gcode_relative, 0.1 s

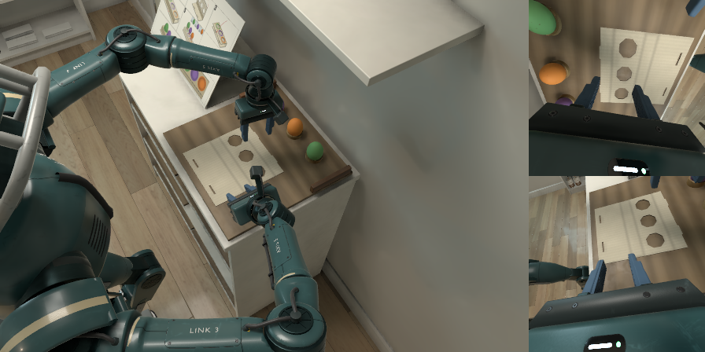R 444 7 86, 0 77 -64, 100 0 1, 41. L 568 130 117, -6 -1 -100, -99 14 6, 58. Base. Camera 205 -461 984, 30 45 -84, 85 -52 2

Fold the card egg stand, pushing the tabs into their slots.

T1 G91 G1 X0.0 Y0.6 Z-0.9 A0.0 B0.0 C-0.2 S40.6
T2 G91 G1 X5.2 Y2.5 Z-4.1 A-0.1 B0.0 C1.9 S58.3
